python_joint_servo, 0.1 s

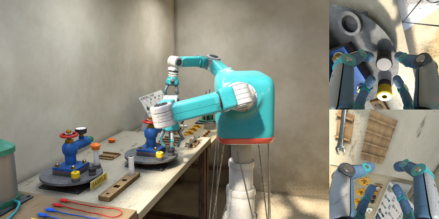R joints 78 96 -61 122 -77 87 -93, 385 -377 274, 14 0 -99, 75 -66 10, 46, tips 0 -30 123, 30 0 123, 0 30 123, -30 0 123. L joints 74 28 -72 112 -103 92 -73, 344 42 103, 1 1 -100, -98 -18 -1, 50, tips 0 32 123, 32 0 123, 0 -31 123, -32 0 123. Torso joints 450. Base. Camera 177 1732 605, 11 -98 -19, -99 -11 -2
right.servo_j([1.357, 1.668, -1.067, 2.133, -1.350, 1.511, -1.620])
right.gripper.move(0.046)
right.move_thumb(0.000, -0.030, 0.123)
right.move_index(0.030, 0.000, 0.123)
right.move_middle(0.000, 0.030, 0.123)
right.move_ring(-0.030, 0.000, 0.123)
left.servo_j([1.300, 0.489, -1.262, 1.951, -1.804, 1.613, -1.275])
left.gripper.move(0.050)
left.move_thumb(0.000, 0.032, 0.123)
left.move_index(0.032, 0.000, 0.123)
left.move_middle(0.000, -0.031, 0.123)
left.move_ring(-0.032, 0.000, 0.123)
torso.move(0.450)
base.move(0.000, 0.000, 0.000)

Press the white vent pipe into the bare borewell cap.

left.servo_j([1.299, 0.489, -1.263, 1.949, -1.805, 1.613, -1.276])
left.move_index(0.031, 0.000, 0.123)
left.move_middle(0.000, -0.032, 0.123)
base.move(0.000, 0.000, 0.001)
